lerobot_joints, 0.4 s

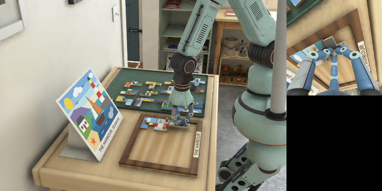R joints -45 24 125 -11 26 -77, 263 280 51, 0 0 -100, -66 75 0, 7, tips 0 -12 147, 10 6 146, -10 6 147. Torso joints 291. Base. Camera 8 1284 729, 33 -81 -48, -93 -38 -1
{"j1.pos": -45.0, "j2.pos": 23.8, "j3.pos": 125.4, "j4.pos": -10.9, "j5.pos": 26.3, "j6.pos": -77.0, "grip.pos": 5, "thumb_x.pos": 0.0, "thumb_y.pos": -11.6, "thumb_z.pos": 146.6, "index_x.pos": 10.3, "index_y.pos": 5.9, "index_z.pos": 146.5, "middle_x.pos": -10.1, "middle_y.pos": 5.5, "middle_z.pos": 146.8, "t1.pos": 291.3, "forward.pos": 0.0, "left.pos": 0.0, "turn_left.pos": 0.0}

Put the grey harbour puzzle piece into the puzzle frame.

{"j1.pos": -44.9, "j2.pos": 24.5, "j3.pos": 125.7, "j4.pos": -11.7, "j5.pos": 25.1, "j6.pos": -77.9, "grip.pos": 0, "thumb_x.pos": 0.0, "thumb_y.pos": -6.3, "thumb_z.pos": 144.1, "index_x.pos": 2.3, "index_y.pos": 1.7, "index_z.pos": 142.4, "middle_x.pos": -1.8, "middle_y.pos": 0.6, "middle_z.pos": 142.6, "t1.pos": 291.3, "forward.pos": -0.2, "left.pos": -0.1, "turn_left.pos": 0.0}
